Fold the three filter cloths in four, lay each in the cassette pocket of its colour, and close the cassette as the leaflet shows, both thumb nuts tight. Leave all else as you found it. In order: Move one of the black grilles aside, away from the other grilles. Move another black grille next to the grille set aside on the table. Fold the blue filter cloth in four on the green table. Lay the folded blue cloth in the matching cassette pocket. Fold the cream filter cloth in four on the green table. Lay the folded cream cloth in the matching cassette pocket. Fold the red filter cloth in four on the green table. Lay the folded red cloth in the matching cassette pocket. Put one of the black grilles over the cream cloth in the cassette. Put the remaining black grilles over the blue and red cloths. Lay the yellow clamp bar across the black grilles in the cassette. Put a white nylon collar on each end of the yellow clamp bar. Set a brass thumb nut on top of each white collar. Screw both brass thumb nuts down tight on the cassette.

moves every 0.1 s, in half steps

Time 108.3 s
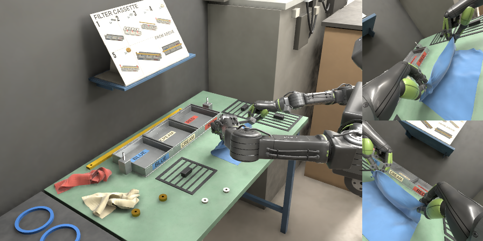C529 R574707623447585505422449536000t515540625i522549625m506548625r490543556l478542551e690688640 L538707589500596526515526405000t515454621i524444625m506446624r490457556l478458551e544648480

R511504491513502511500 L511506489508498526500
R513506489515502515500 L515506489510498529500
R511506491515504515500 L513506491510496531500
R511508491517504515500 L511506491510494531500
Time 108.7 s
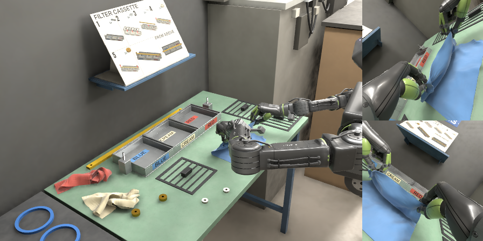C529 R576709622439578516428438532000t515539625i522549625m506548625r490543556l478542551e694692637 L540709588478592533510536407000t515454621i524444625m506446624r490457556l478458551e543656476

R511508491517504515500 L511506491510496531500
R511508491515504515500 L511506491510496533500
R511506491515504515500 L511506491510496533500e510552493
R511508491517504515500 L511506491510496531500e510546493
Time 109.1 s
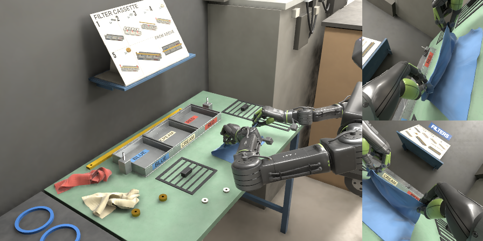C529 R579710621432568526437427526000t515539625i522549625m506548625r490543556l478542551e698699632 L542710586456581538504544410000t515454621i524444625m506446624r490457556l478458551e545668473

R512508493515504513500 L511506491510496531500e510542493
R508504495511502509500 L508504493505498522500e508530497
R502500498 Le504512500
hold
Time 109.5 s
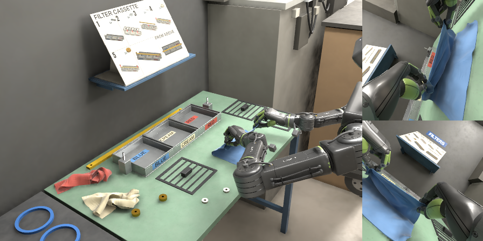C529 R579711620429563531441422522000t515539625i522549625m506548625r490543556l478542551e700703628 L542711585446574540500547412000t515454621i524444625m506446624r490457556l478458551e546674472

hold
hold
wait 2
R506504496496500494500 L506504494498500494500
R507510491491500489500 L509510491491500487500
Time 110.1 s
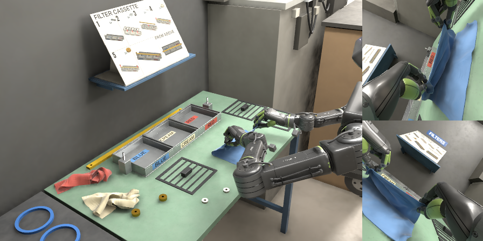C529 R580712620430564530440423523000t515539625i522549625m506548625r490543556l478542551e700702629 L543712585448575539501547412000t515454621i524444625m506446624r490457556l478458551e546674472

R509514491491502487500 L509514489489500485500
R509514491491500489500 L509514491489500487500
R509514491491500489500 L509512489489498485500
R511514491491500487500 L509512489489500485500
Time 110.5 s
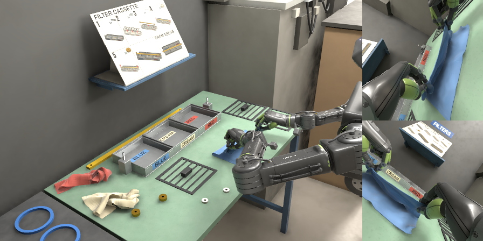C529 R582715618435571526434430528000t515539625i522549625m506548625r490543556l478542551e700701630 L545715583455583533505540408000t515454621i524444625m506446624r490457556l478458551e546671473

R511514491491500487500 L511514489489500485500
R509514491491500487500 L509512491489500485500
R509514491491500487500e493488513 L509512491489500485500e495478508
R509512491491500489500 L509512491491500487500e497482508
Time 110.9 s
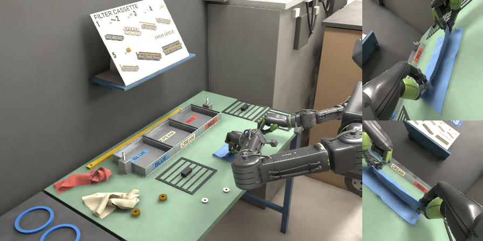C529 R584720616444580520427440533000t515539625i522549625m506548625r490543556l478542551e699698632 L547719581466591525510530405000t515454621i524444625m506446624r490457556l478458551e545667474

L508506493493500492500
R502500496498500498500
hold
L500498498
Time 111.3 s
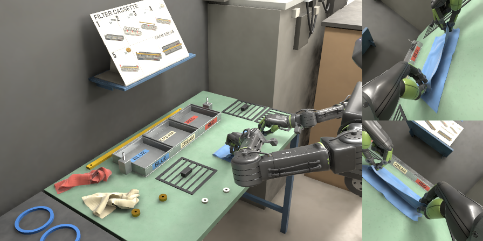C529 R585721616446582518425443534000t515540625i522549625m506548625r490543556l478542551e699698632 L548720580470593522511527404000t515454621i524444625m506446624r490457556l478458551e544666474

hold
hold
L500500498
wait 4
R504498498t503529487i497486494m499489493r500500501 L502498496t503484492i498511496m499510495
